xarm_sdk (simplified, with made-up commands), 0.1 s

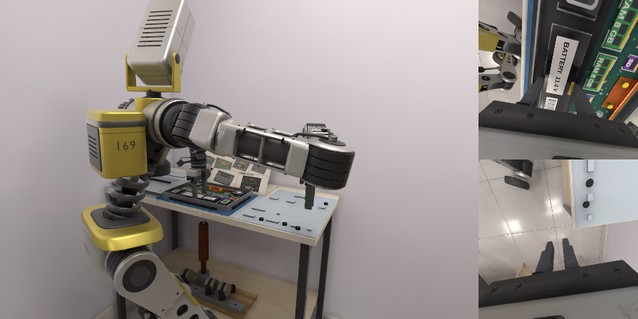R 388 -300 132, 0 0 -100, 88 47 0, 18. L 308 204 33, 3 -1 -100, 92 40 2, 56. Base. Camera -273 -786 427, 61 76 -20, 78 -62 3
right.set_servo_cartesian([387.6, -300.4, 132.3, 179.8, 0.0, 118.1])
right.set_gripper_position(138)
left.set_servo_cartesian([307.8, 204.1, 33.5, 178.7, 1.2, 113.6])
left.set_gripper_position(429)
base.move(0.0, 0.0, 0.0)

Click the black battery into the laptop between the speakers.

right.set_servo_cartesian([387.7, -300.4, 132.2, 179.8, 0.0, 118.1])
left.set_servo_cartesian([306.4, 204.5, 33.0, 178.7, 1.2, 113.6])
left.set_gripper_position(360)
